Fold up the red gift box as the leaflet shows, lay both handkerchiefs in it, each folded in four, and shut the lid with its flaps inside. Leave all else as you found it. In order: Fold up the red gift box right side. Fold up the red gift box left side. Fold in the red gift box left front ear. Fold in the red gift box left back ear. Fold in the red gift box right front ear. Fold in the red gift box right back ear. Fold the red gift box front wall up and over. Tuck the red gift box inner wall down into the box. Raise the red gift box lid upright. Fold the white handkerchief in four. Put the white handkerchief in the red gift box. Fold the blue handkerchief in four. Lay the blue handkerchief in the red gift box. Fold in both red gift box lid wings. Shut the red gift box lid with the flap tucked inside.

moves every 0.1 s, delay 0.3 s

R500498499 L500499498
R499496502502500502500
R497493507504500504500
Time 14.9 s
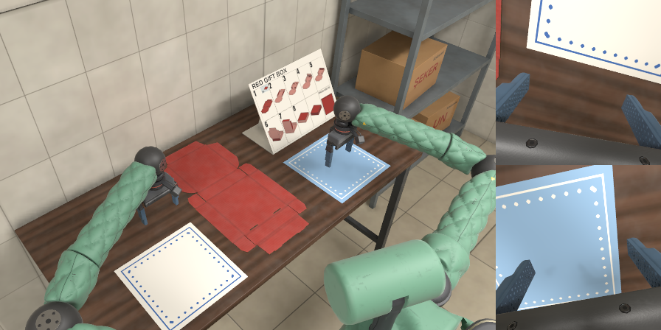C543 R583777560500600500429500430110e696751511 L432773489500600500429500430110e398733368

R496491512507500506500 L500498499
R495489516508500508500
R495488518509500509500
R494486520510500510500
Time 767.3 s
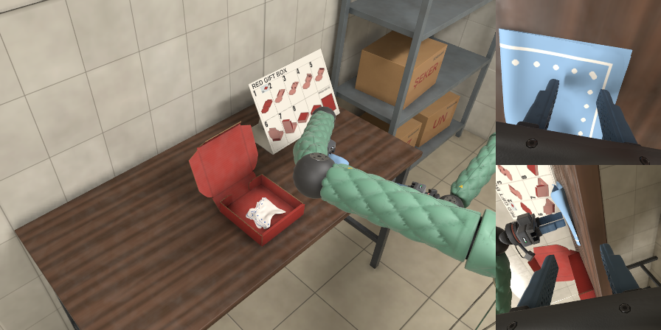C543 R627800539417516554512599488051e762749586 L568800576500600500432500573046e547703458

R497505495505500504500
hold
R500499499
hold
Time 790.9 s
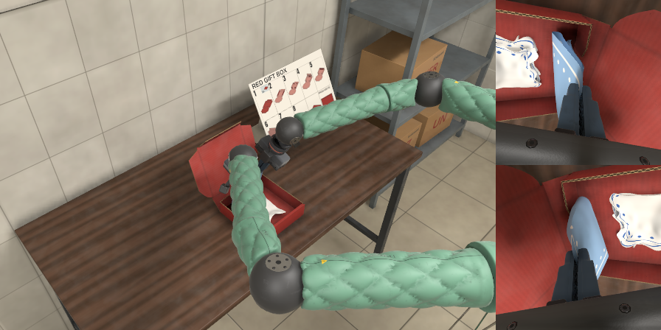C543 R509772536455589510564540435002e655709569 L493771521490589545436460565002e521694373

R509505493e497506497 L509505493502500502500
R509505492 L509504493
R509504493 L509506492
R509506492 L509506492
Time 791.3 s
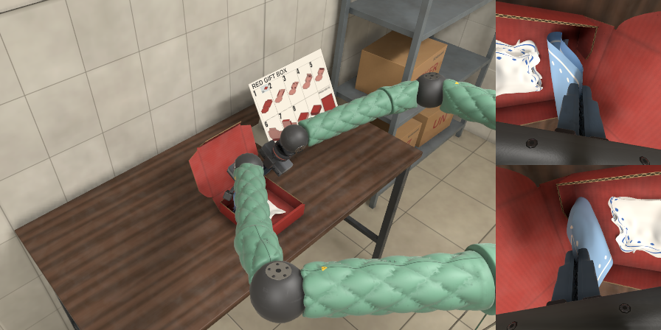C543 R511775534451586515562546437002e656710570 L495775519486586549438454563002e521695370

R509506492 L509505492
R509506492 L509505491
R510506492 L510506491
R510506492 L510506492
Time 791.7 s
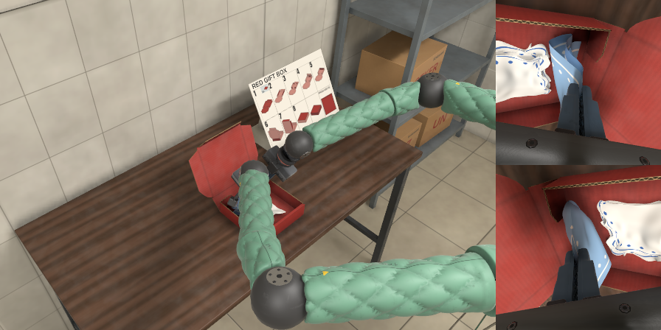C543 R514778531451586515562547437002e658711571 L498778516485585550438453563002e521696366

R509506492 L509506493
R508507492 L509507493
R508507493 L509508492
R509507493 L508507492
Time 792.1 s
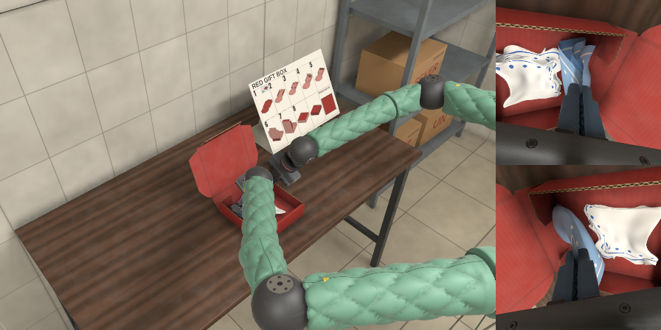C543 R518781528451586515562547437002e659713571 L501781512485585550438453563002e521697363

R509507492e497507496 L508506493
R509508492e497507496 L509507493
R508507493e497507496 L508507493
R507507494 L507508494
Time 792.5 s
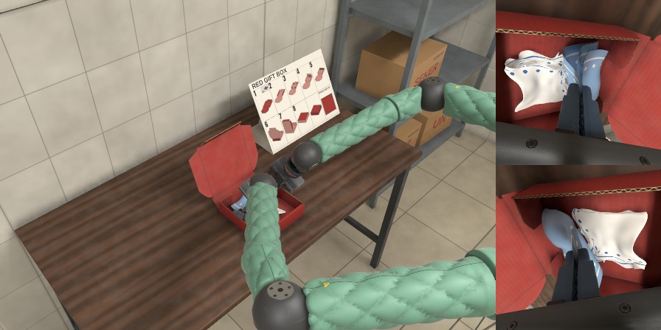C543 R520784525451586515562547437002e660716572 L504784509485585550438453563002e522699360

R507507493 L508507494
R507508494 L508507494
R507507494 L507506494499500500500
R506506495 L506507495
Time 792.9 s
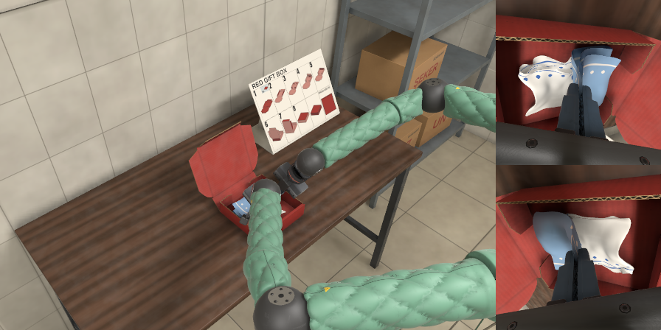C543 R523788522451586515562547437002e661717572 L507788506485585550438453563002e522700358

R506506495500500499500 L506507495499500499500
R506507495499500499500 L506507495
R506506495 L505505495e499501507
R505505496499500499500 L505505496499500499500e499501507
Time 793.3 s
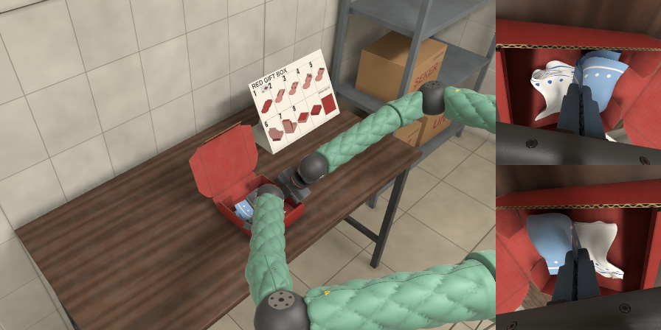C543 R525792519451586515562547437002e661719572 L509791504486586549438453563002e523702357

R505505497499500499500 L505504497
R504504497498500499500 L505504497498500499500
R504504497498500499500 L504504497498500499500
R503502498499500499500 L503503498
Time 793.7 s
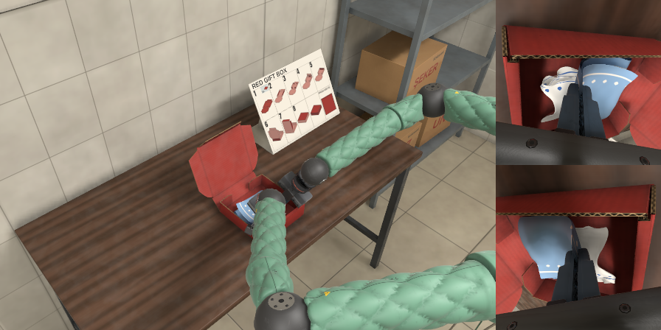C543 R527795517452587514563545436002e662721571 L511795502487586549438455564002e523702357

L502501499499500499500
hold
hold
hold
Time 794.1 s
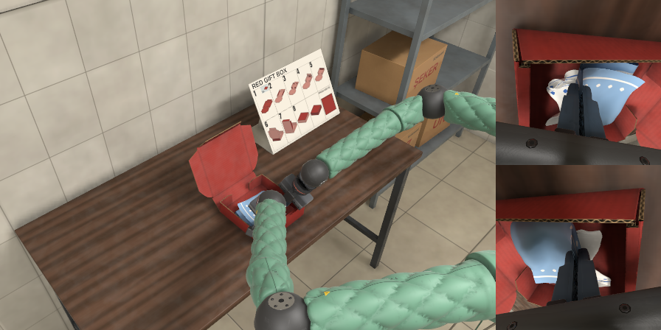C543 R528797516453588512563543435002e662723571 L512797501488588547437457565002e523703357

R502497500500500500512 L502497500500500500512
R502497500500500500516 L502496499500500500516
R502496500
R502496499 L501496499
hold
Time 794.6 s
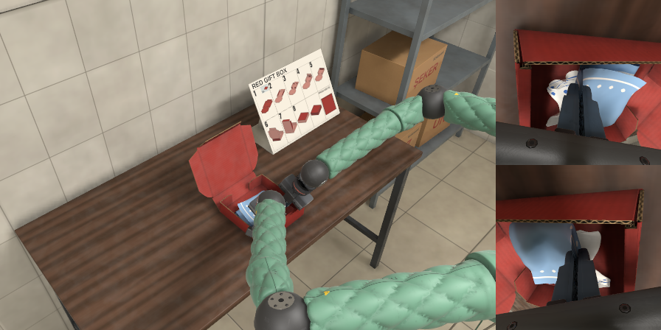C543 R528797516454588512563543435002e662723571 L512797501489588546437458565002e523703357

R502497500 L502496499
R503494500 L503495498
R505491499 L503492497
R506489498 L503489495
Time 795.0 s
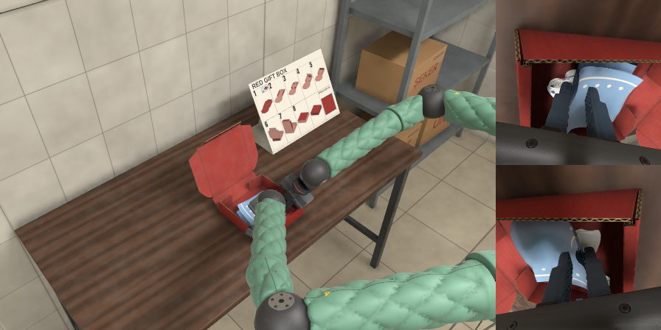C543 R529796516454588513563543435018e662722571 L512796501489588546437458565018e523702357

R508488498e498495500 L503487494500500500503
R509486498 L503486493
R509485498500500500506 L503485493500500500506
R509485498 L503484492
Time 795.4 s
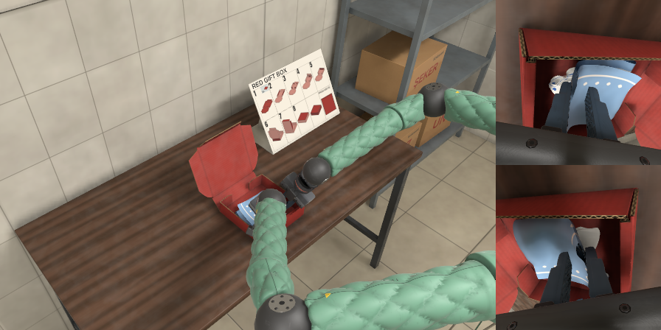C543 R530794516454588512563543436018e663721572 L512794500489588546437458565018e523701355

R509484498500500500510 L504483492500500500504
R509482497 L504483491
R509482498 L503483491
R507488499 L503488495
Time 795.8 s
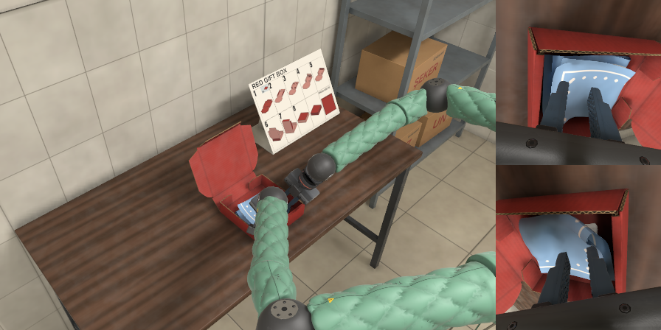C543 R533789515454588513563543435024e664718574 L513788497489588546436458565024e524699351

hold
hold
L501499500
hold
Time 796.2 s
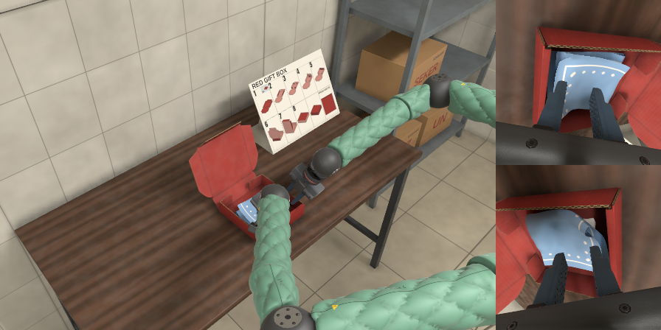C543 R536783514454588513563543435028e666715576 L514782493489588546436458565028e524697346

hold
R503498500 L503498500 B501501500
R504498501 L504498501 B501502500
R505499501 L505498502 B501503500
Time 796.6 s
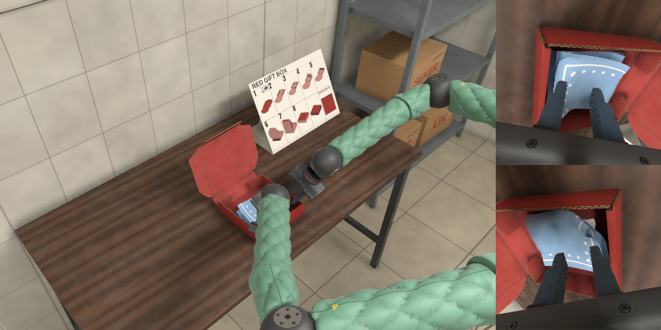C543 R536783515454588513563543435028e666715576 L514783494489588546436458565028e524697346

R505499501 L505499502 B501504500
R507498502 L507498502 B502505500
R507498503 L508498503 B503506500
R508499503 L509498504e497498511 B503507500
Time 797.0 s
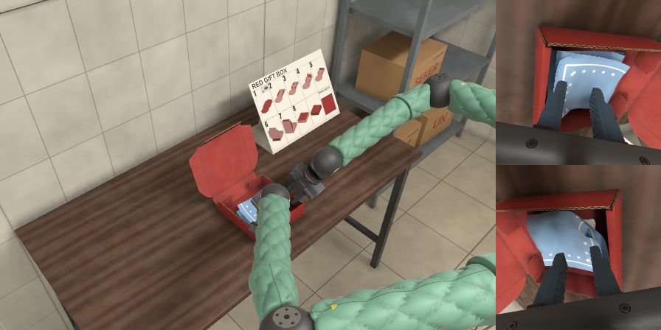C543 R536783515454588513563543435028e666715576 L514782494489588546436458565028e524697346

R509499504e503500502 L509499504e498499511 B503508500
R510499504 L510498504 B503509500
R511496505 L511497504 B504510501
R512500503 L512500503 B504510501
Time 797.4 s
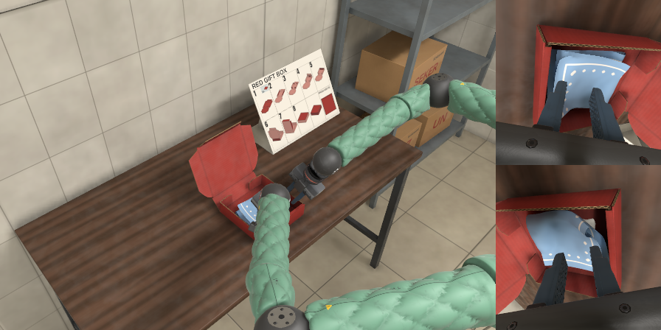C543 R536783515454588513563543435028e666715577 L514782494489588546436458565028e521697347

R512498505 L512499504 B504511500
R513498506 L513498506 B504512500
R514499506 L514499506 B505513500
R514498506 L515498506 B505513501
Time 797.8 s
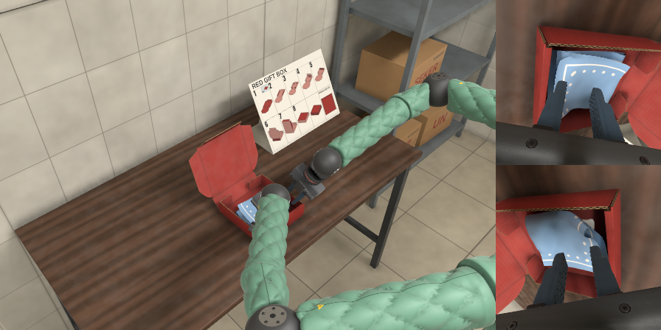C543 R536783514454588513563543436028e665714577 L514782493489588546436458565028e517697347

R514499506 L515499506 B505514501
R516498506 L515498507 B506514501
R517498506 L516498507 B506515500
R516499507 L516498507 B506515500
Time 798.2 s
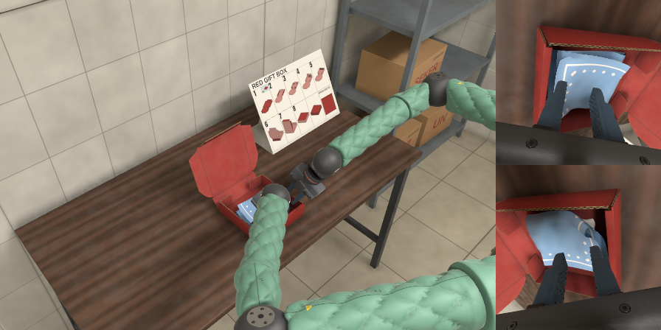C543 R536783514454588513563543436028e665714577 L514782493489588546436458565028e511698347

R517499508e510499505 L518498507 B506516500
R517498507 L517498507e498502517 B506516501
R517498507 L517499507e498502518 B506516501
R517499507 L517498507e498503516 B507516500
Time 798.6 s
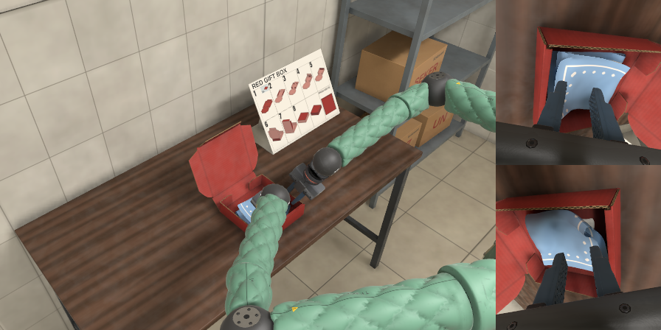C543 R536783514454588512564543436028e665715578 L514783493489588546436458564028e505699347

R518499508 L519499508e498505517 B507517500
R518498509 L519498509e498503517 B507517500
R517499507 L517499507e498502515 B506517501
R519499507 L518498507 B506517501
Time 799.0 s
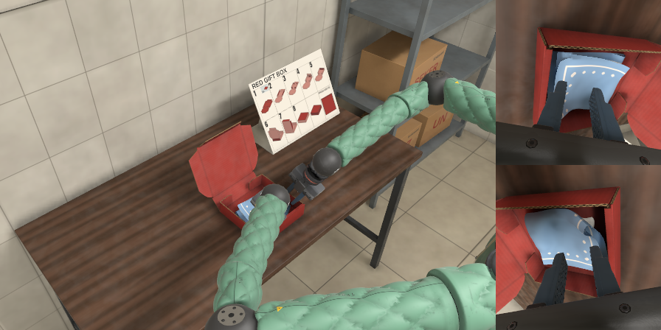C543 R536783514454588512564543436028e664713578 L514782493489588546436458564028e498699348

R518499507 L518499507 B506517501
R518498508 L519498508 B507517500
R518499508 L518499508 B507517500
R518499508 L518499508 B507517500
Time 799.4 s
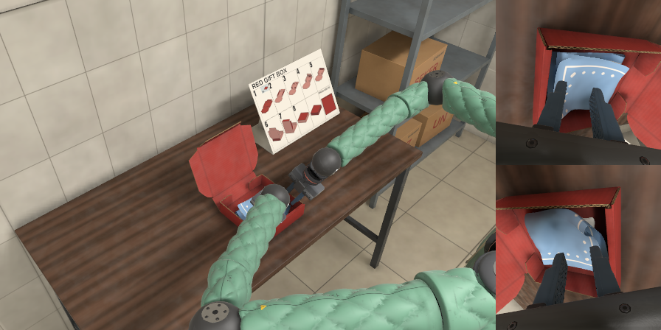C543 R536783514454588512564543436028e664713577 L514783493489588546436458564028e491700349

R517499507 L517499508 B506516501
R517499507 L517498507 B506516501
R517499507 L517498507 B506516501
R517498507e512497503 L517498507 B506516500
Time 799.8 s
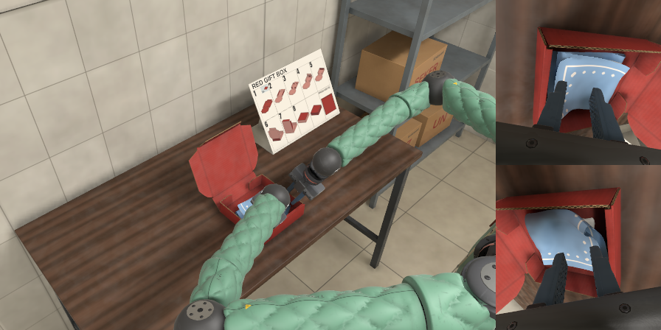C543 R536783514454588512564543436028e665713577 L514783493489588546436458564028e483701351

R515499507 L516499507 B506515500
R515498506 L515498507 B506514500
R515499507 L515499506 B505513501
R514498506 L514499506 B505513501
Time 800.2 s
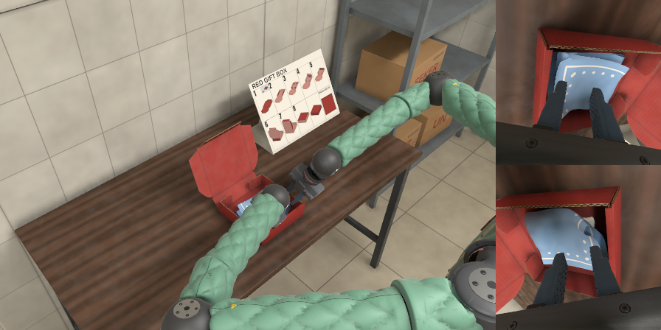C543 R536783514454588512564543436028e665712576 L514782493488588546436458564028e477702353

R514498505 L514498505e500500515 B505513500
R512498505 L513498505 B505512500
R512499505 L513499505 B504511500
R512499505 L512499505 B504511501
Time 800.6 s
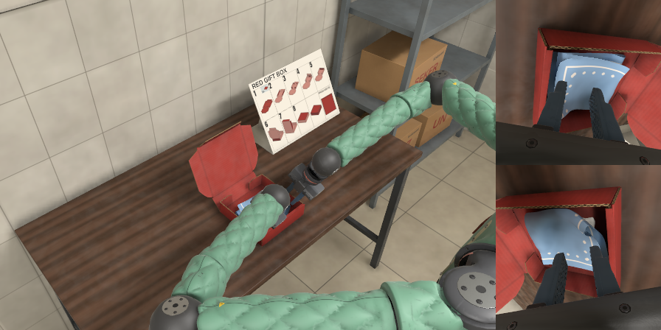C543 R536783514454588512564543436028e665711574 L514782493488588546436458564028e471704355

R511499504 L510498504 B504510500
R509499503 L509498504 B504509500
R509499504 L509499504 B503508500
R509499504 L509499503 B502507501
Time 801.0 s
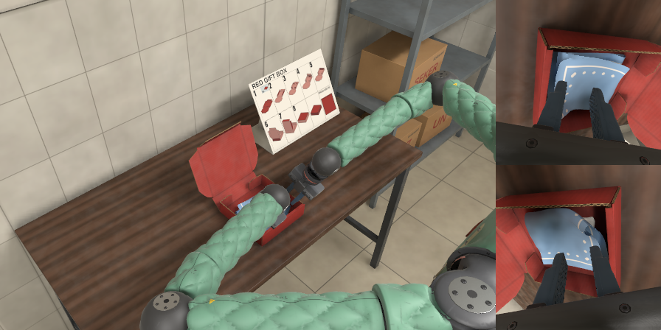C543 R536783514454588512564543436028e666711573 L514782493488588546436458564028e467704357

R508498503 L508499502 B502506500
R506498501 L506499501 B502506500
R505499501 L505499502 B502505500
R503500501 L504499501 B502504500
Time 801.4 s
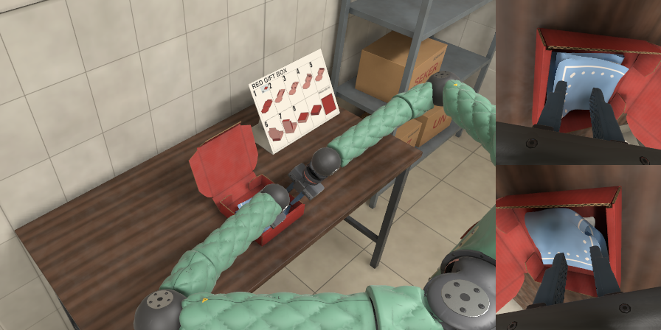C543 R535783514454588512564543436028e667711572 L513782493488588546436458564028e464704358

R503499501
L503498500
B500501500
L502498500
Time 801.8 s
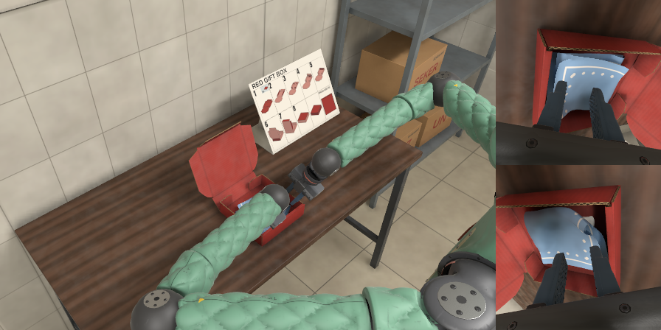C543 R535783514454588512564543436028e667711572 L513782493488588546436458564028e462705359

hold
hold
hold
hold
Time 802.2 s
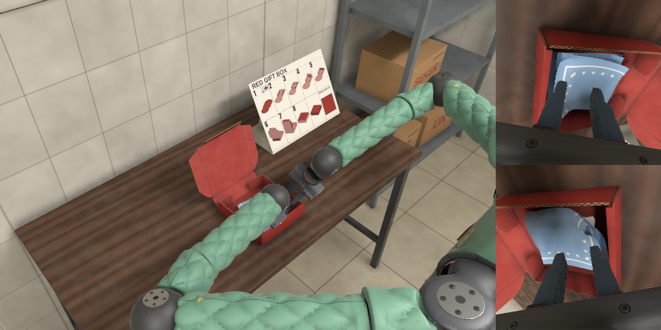C543 R535783514453588512564543436028e667711571 L513782493488588546436458564028e462705359

R500493508497500499500 L493493501499500498500
R498488516495500498500 L485488503498500495500
R497484521494500498500 L479484504498500493500
R497485521493500498503 L479485505498500493503
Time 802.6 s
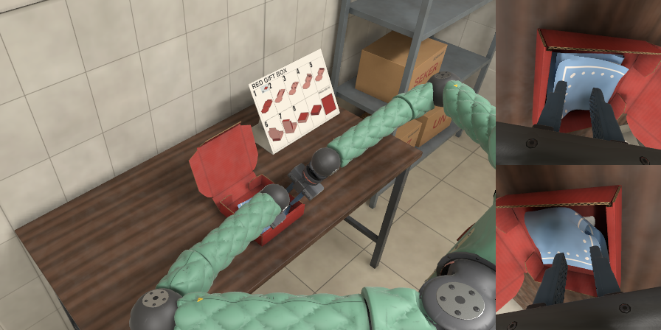C543 R535783514454588512564542436028e667711571 L513782493489588546436458564028e462705359

R496484523493500498500 L478484505498501493500
R496484523493500498500 L478484506498501493500
R495484523492500498500 L477483506498500492500
R495484524492500497500 L477483507497500492500e500493506
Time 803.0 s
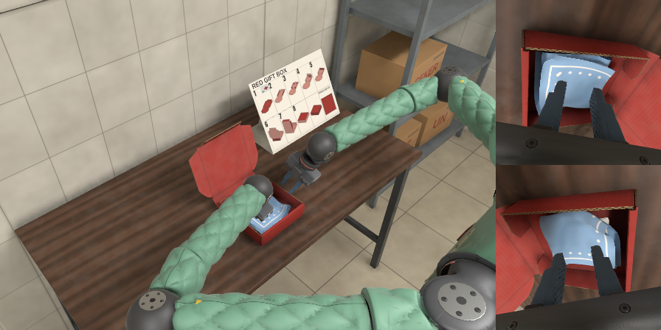C543 R534777523457590503565534432031e671707572 L505777495497590543432467565031e461701356

R494483525492500497500 L477483507497500492500
R494482524492500498500e494494500 L477483508497500492500
R494484524492500498500 L477484508497500492500
R492482525492500498503 L476483510498501492503
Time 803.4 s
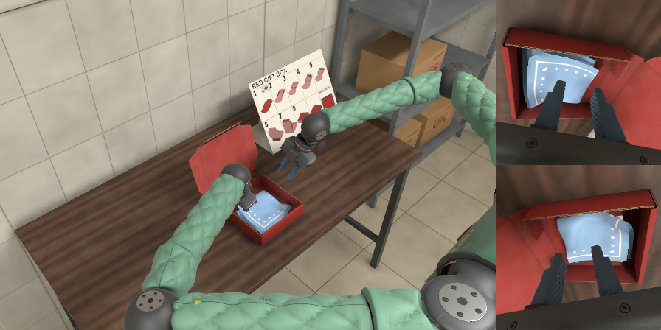C543 R531771533460591493567524429031e673703573 L495770498508591540429477567031e461698355

R492483524492500497500 L477484510498501492500
R491483524492499497500 L477483511497500492500
R490483524492499497500 L477483511497500492500
R490482525491500497500 L477483512497500491500e502501524
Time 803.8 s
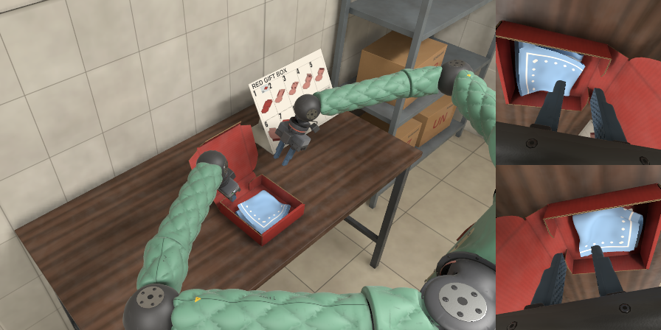C543 R528764544463591482567513427031e673701573 L485764502519591536428488568034e461696356

R489481525491500497500e478501498 L476483513497500491500
R489480527491500497500e475501497 L475480514497500491500
R488479527491500497500e471499497 L474478515497501491500e505505534
R488481526491500497500 L476481514497501491500
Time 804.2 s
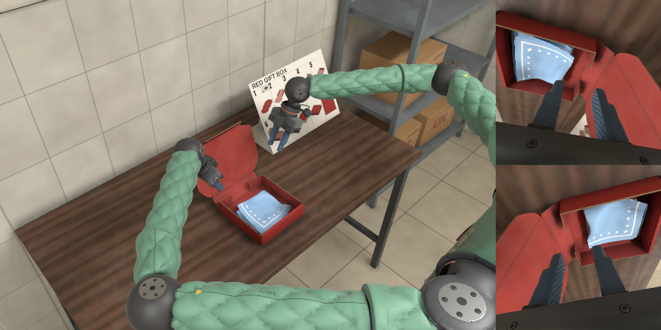C543 R524758554468590471568500427034e669701573 L475758507530590532427500569034e461696361

R487481527491500497500 L476483515497500491500
R487481525491500497500 L476482515497500491500
R488484522491500497500 L479484514497500491500
R488486521491500497500 L480486514497500492500e511502544
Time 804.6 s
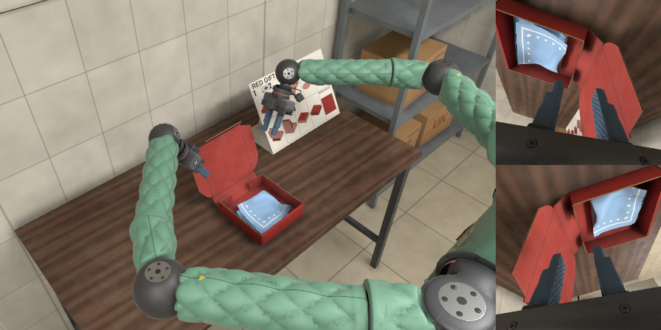C543 R518750566472586458568487428034e662700572 L464750513543586527429513569034e462696371

R488489518492500497500 L483489513497500492500
R488492516492500498500e460503489 L485491513497500492500
R487498512494500498500 L489498512498500494500
R486503509497500499500 L492504513499500497500
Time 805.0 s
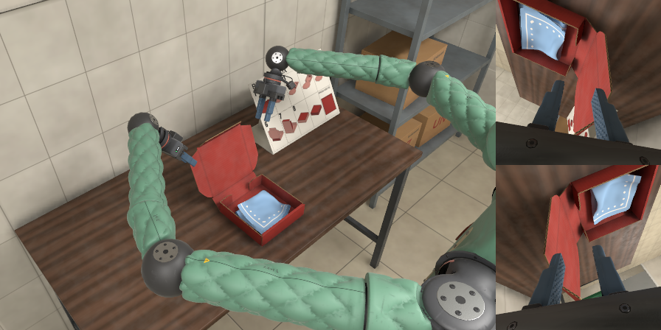C543 R513744576476581447567475430034e651700570 L455745520553581523431525568034e465696383

R484512504499501499500 L495514514
R485518501 L499518515
R490513499500500500500 L501513509
hold
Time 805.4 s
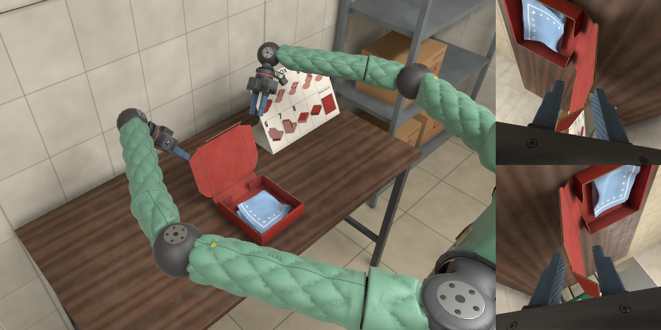C543 R507745581478577441567468433034e640700567 L450745526560577521434533567034e468697395

hold
hold
L501498499
hold
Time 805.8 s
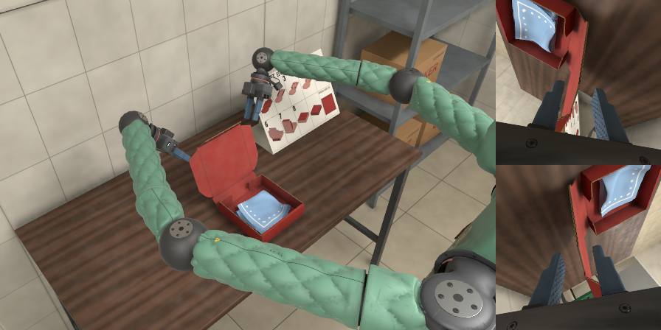C543 R503750581478577440566467433034e634703565 L449750529560577521434533567034e471700401

R499500499
R499500498
hold
hold
